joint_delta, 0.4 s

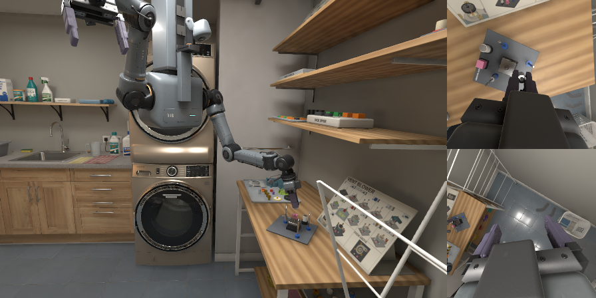R joints 152 -2 114 79 75 40 -165, 508 -500 1645, 43 0 -90, 0 -100 0, 94. L joints 21 6 -5 77 5 -81 22, 610 293 1052, 29 12 -95, 40 -92 0, 15. Torso joints 779. Base. Camera 1111 -682 1515, -71 68 -19, 69 72 3

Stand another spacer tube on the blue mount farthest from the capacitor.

R500501501499500501501500 L556485479385491569494485 B500500500
